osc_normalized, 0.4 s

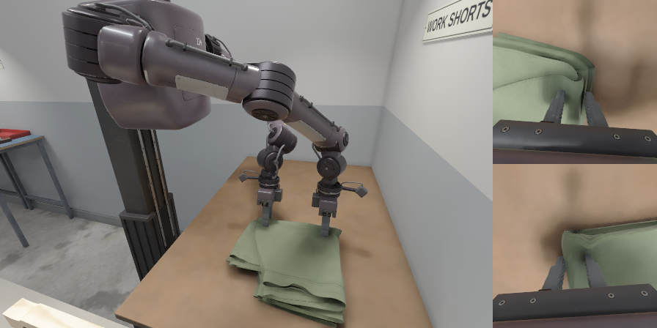R 501 15 51, -1 -13 -99, -9 -99 13, 31. L 318 32 49, -2 -19 -98, 9 98 -19, 31. Base. Camera 413 -594 538, -23 89 -40, 97 23 -4

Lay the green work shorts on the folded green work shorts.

[0.003, 0.026, -0.006, 0.034, -0.001, 0.000, 0.27, -0.003, 0.030, -0.005, 0.065, -0.002, -0.001, 0.27, 0.000, 0.000, 0.000]
